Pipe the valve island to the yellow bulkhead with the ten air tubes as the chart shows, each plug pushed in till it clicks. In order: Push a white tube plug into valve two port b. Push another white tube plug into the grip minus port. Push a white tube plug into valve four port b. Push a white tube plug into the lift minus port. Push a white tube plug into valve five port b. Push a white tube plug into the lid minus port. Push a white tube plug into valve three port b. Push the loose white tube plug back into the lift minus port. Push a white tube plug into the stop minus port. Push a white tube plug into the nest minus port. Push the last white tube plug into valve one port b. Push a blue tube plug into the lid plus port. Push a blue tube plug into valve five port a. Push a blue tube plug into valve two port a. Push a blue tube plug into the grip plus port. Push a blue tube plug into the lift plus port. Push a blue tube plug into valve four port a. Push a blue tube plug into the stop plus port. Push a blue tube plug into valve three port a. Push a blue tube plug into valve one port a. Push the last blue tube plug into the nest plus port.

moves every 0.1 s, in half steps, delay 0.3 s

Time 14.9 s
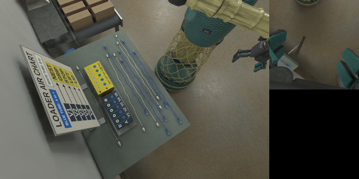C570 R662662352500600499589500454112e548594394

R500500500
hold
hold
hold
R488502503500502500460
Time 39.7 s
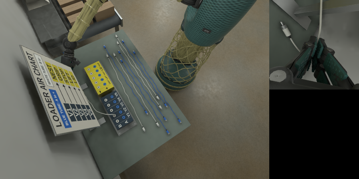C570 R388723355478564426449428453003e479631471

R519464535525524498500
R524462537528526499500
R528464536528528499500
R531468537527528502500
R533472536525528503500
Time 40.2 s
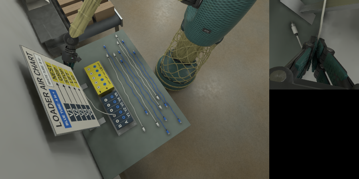C570 R391717363470574440440437451003e487610463

R529476533521524504500
R523484529517518504500
R515492520512512502500
R511494511506508500500
hold
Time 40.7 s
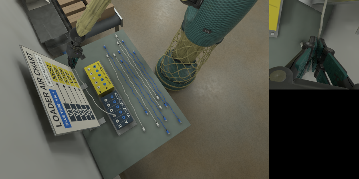C570 R399709373458584466429446455003e509590438

hold
hold
hold
hold
hold
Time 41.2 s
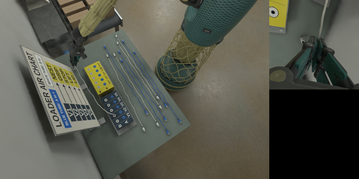C570 R402708376455586474426448456003e516587431

R501500502
hold
hold
hold
hold
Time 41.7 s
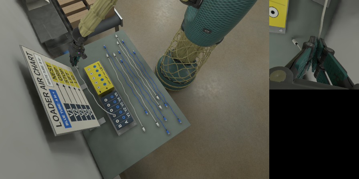C570 R401708376455586474426448456003e516587431

hold
hold
hold
hold
hold
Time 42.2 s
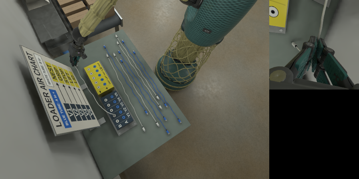C570 R401708376455586474426448456003e515587431

hold
hold
hold
hold
hold
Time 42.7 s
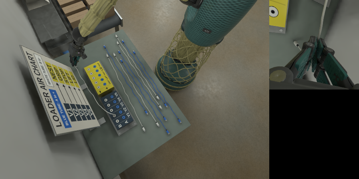C570 R401708376455586474426448456003e515587431

hold
hold
hold
hold
R500498506
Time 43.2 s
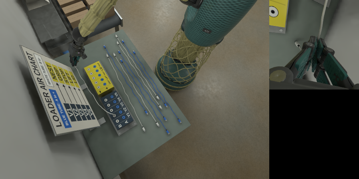C570 R401708376455586474426448456003e515587431

R500496511
R499496513
R500498515
R500498515
R499498513
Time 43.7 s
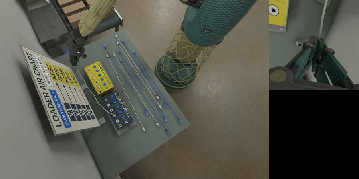C570 R401708377455585473426448456003e515587432

R500504511
R502508506
R503510497
R505508487
R513510475
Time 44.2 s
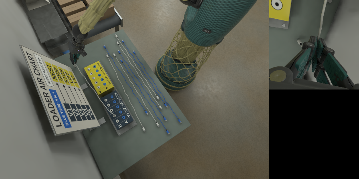C570 R401708381455585473426448456003e514586435

R519514464
R520518459502500499500
R519518457503500497500
R520524461502500495500
R520526461502500495500
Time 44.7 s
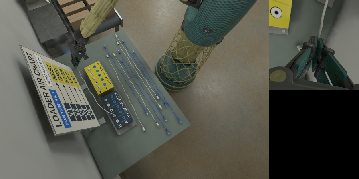C570 R403712376455586474426448456003e515588430

R520530465502500495500
R519532468504500494500
R518536471504500494500
R517538473502500495500e496528480
R515540479501498497500
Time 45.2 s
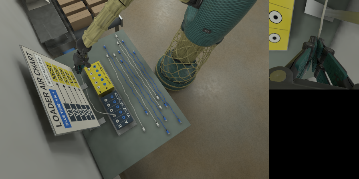C570 R408719365459588476424453455003e518595420

R512538482501498497500
R510528487
R507518491
R505506496
hold
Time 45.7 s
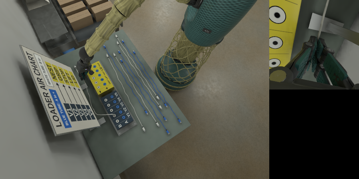C570 R412730358463590478423457453003e518603413

hold
hold
hold
hold
R501500502
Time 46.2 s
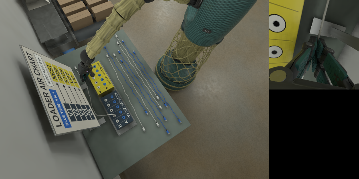C570 R413732357463590478422457453003e517604412

hold
hold
R500498500
hold
hold
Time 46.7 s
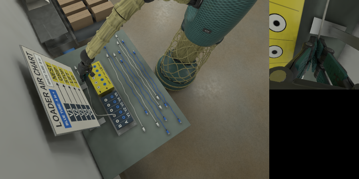C570 R413732357463590478422457453003e517605412

hold
hold
hold
hold
hold
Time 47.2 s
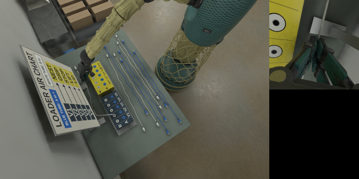C570 R412732357463590478422457453003e517605412

R502498499500500500513
hold
hold
hold
R501498502500500500504
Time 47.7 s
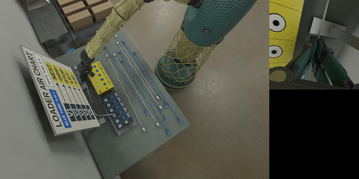C570 R413732357464590478422457453007e517605412

R495494509
R488488518500500500514
R477482533
R468478548503500497500
R463478561509500485500
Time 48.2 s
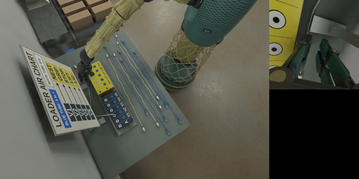C570 R412732358464591478422457453024e517604413

R458482565514500477500
R458492565516500471500
R462500559518500471500
R468504553515502479500
R473506544509502485500
